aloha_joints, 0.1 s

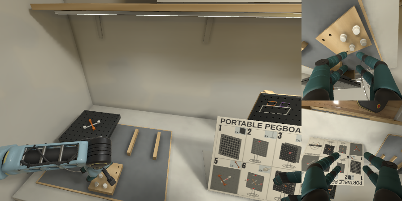R joints 137 74 -114 138 -80 81 134, 382 -213 1155, 32 11 -94, -32 95 0, 55, tips 19 -36 131, 19 35 131, -19 36 131, -19 -36 131. L joints 32 76 -56 135 43 -98 34, 357 348 940, 18 41 -90, -92 39 -1, 20, tips 19 18 131, 19 -18 131, -19 -18 131, -19 18 131. Torso joints 768. Base. Head 21 34. Camera 135 32 1486, 77 30 -57, 36 -93 0
[0.550, 1.319, -0.973, 2.361, 0.743, -1.705, 0.598, 0.18, 0.019, 0.018, 0.131, 0.019, -0.018, 0.131, -0.019, -0.018, 0.131, -0.019, 0.018, 0.131, 2.390, 1.292, -1.985, 2.408, -1.390, 1.418, 2.342, 0.49, 0.019, -0.036, 0.131, 0.019, 0.035, 0.131, -0.019, 0.036, 0.131, -0.019, -0.036, 0.131, 0.768, 0.000, 0.000, 0.000, 0.369, 0.599]

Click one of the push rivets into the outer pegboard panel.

[0.532, 1.300, -0.991, 2.328, 0.719, -1.685, 0.602, 0.18, 0.019, 0.018, 0.131, 0.019, -0.018, 0.132, -0.019, -0.018, 0.131, -0.019, 0.019, 0.131, 2.389, 1.291, -1.985, 2.408, -1.390, 1.418, 2.341, 0.50, 0.019, -0.036, 0.131, 0.019, 0.036, 0.131, -0.019, 0.035, 0.131, -0.019, -0.035, 0.131, 0.768, 0.000, 0.000, 0.000, 0.368, 0.600]
